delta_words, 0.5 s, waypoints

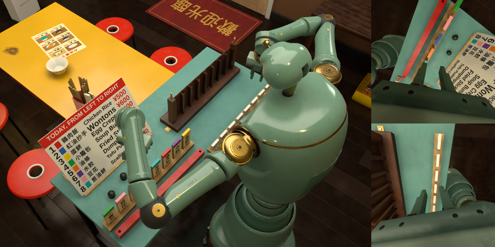R 326 1128 1096, 1 100 0, 92 -1 -39, 31. L -165 1058 644, 0 100 1, -92 0 39, 31. Base. Camera 2119, 0 80 60, 100 -1 0

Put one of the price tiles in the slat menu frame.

R right 15 down 89 near 12 cw 16 L left 25 down 79 near 52 cw 16 tipleft 1 B500500500
